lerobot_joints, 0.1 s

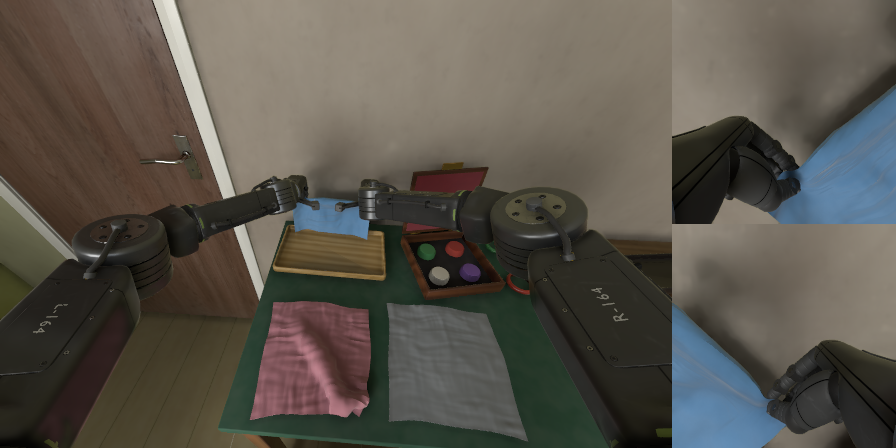R joints 91 13 -117 62 31 -46 96, 754 -88 155, 43 -4 -90, 90 -9 43, 0, tips 14 31 103, 20 41 105, 3 38 103, -8 36 47, -18 35 43. L joints 83 18 -100 56 29 -33 73, 774 97 155, 43 -5 -90, -90 9 -44, 0, tips 13 -30 103, 20 -40 105, 3 -39 104, -9 -36 47, -18 -35 43. Torso joints 708. Base. Head 0 41. Camera 141 0 606, 75 0 -66, 0 -100 0
{"right_j1.pos": 91.0, "right_j2.pos": 13.4, "right_j3.pos": -116.7, "right_j4.pos": 61.8, "right_j5.pos": 30.9, "right_j6.pos": -46.3, "right_j7.pos": 96.1, "right_grip.pos": 0, "right_thumb_x.pos": 14.0, "right_thumb_y.pos": 31.1, "right_thumb_z.pos": 103.3, "right_index_x.pos": 19.8, "right_index_y.pos": 40.6, "right_index_z.pos": 105.0, "right_middle_x.pos": 2.8, "right_middle_y.pos": 37.9, "right_middle_z.pos": 103.3, "right_ring_x.pos": -8.4, "right_ring_y.pos": 35.7, "right_ring_z.pos": 46.9, "right_little_x.pos": -18.3, "right_little_y.pos": 34.9, "right_little_z.pos": 42.7, "left_j1.pos": 82.8, "left_j2.pos": 18.2, "left_j3.pos": -100.1, "left_j4.pos": 55.9, "left_j5.pos": 29.5, "left_j6.pos": -32.7, "left_j7.pos": 73.4, "left_grip.pos": 0, "left_thumb_x.pos": 12.6, "left_thumb_y.pos": -30.0, "left_thumb_z.pos": 103.3, "left_index_x.pos": 20.0, "left_index_y.pos": -40.1, "left_index_z.pos": 104.6, "left_middle_x.pos": 3.3, "left_middle_y.pos": -39.3, "left_middle_z.pos": 103.9, "left_ring_x.pos": -8.5, "left_ring_y.pos": -36.2, "left_ring_z.pos": 47.0, "left_little_x.pos": -18.3, "left_little_y.pos": -34.7, "left_little_z.pos": 42.5, "t1.pos": 708.2, "forward.pos": 0.0, "left.pos": 0.0, "turn_left.pos": 0.0, "pan.pos": -0.1, "tilt.pos": 41.1}

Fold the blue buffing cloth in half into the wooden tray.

{"right_j1.pos": 87.1, "right_j2.pos": 12.9, "right_j3.pos": -118.1, "right_j4.pos": 61.6, "right_j5.pos": 21.0, "right_j6.pos": -47.4, "right_j7.pos": 104.5, "right_grip.pos": 0, "right_thumb_x.pos": 14.7, "right_thumb_y.pos": 46.4, "right_thumb_z.pos": 96.9, "right_index_x.pos": 16.8, "right_index_y.pos": 32.0, "right_index_z.pos": 99.9, "right_middle_x.pos": 4.5, "right_middle_y.pos": 33.8, "right_middle_z.pos": 100.4, "right_ring_x.pos": -8.9, "right_ring_y.pos": 35.1, "right_ring_z.pos": 47.4, "right_little_x.pos": -18.0, "right_little_y.pos": 34.9, "right_little_z.pos": 42.6, "left_j1.pos": 77.2, "left_j2.pos": 18.5, "left_j3.pos": -97.4, "left_j4.pos": 56.2, "left_j5.pos": 15.6, "left_j6.pos": -31.9, "left_j7.pos": 82.1, "left_grip.pos": 0, "left_thumb_x.pos": 14.4, "left_thumb_y.pos": -46.4, "left_thumb_z.pos": 97.0, "left_index_x.pos": 17.0, "left_index_y.pos": -31.8, "left_index_z.pos": 100.7, "left_middle_x.pos": 4.1, "left_middle_y.pos": -32.8, "left_middle_z.pos": 100.3, "left_ring_x.pos": -9.0, "left_ring_y.pos": -35.8, "left_ring_z.pos": 46.6, "left_little_x.pos": -17.6, "left_little_y.pos": -34.0, "left_little_z.pos": 43.1, "t1.pos": 708.9, "forward.pos": 0.0, "left.pos": -0.3, "turn_left.pos": 0.0, "pan.pos": -0.1, "tilt.pos": 41.1}
